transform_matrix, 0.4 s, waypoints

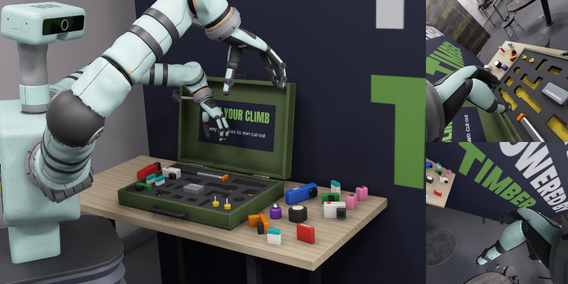R 377 -445 526, 0 0 -100, 100 0 0, 81, tips 13 -10 103, 18 89 104, 3 90 105. L 564 350 202, 0 0 -100, -43 90 1, 45, tips 13 -10 105, 18 -68 105, 3 -68 105. Base. Camera -65 -1540 780, 30 91 -29, 94 -33 -6
right matrix: 0.001 1.000 0.002 0.377 1.000 -0.001 -0.002 -0.445 -0.002 0.002 -1.000 0.526; gripper: 0.081; thumb: 0.013 -0.010 0.103; index: 0.018 0.089 0.104; middle: 0.003 0.090 0.105
left matrix: -0.904 -0.428 -0.002 0.564 -0.428 0.904 0.004 0.350 0.000 0.005 -1.000 0.202; gripper: 0.045; thumb: 0.013 -0.010 0.105; index: 0.018 -0.068 0.105; middle: 0.003 -0.068 0.105
base: 0.000 0.000 0.000

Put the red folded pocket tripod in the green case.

right matrix: 0.001 1.000 0.002 0.376 1.000 -0.001 0.002 -0.450 0.002 0.002 -1.000 0.524
left matrix: -0.904 -0.428 -0.002 0.564 -0.428 0.904 0.007 0.346 -0.001 0.008 -1.000 0.203
base: 0.001 0.026 0.051
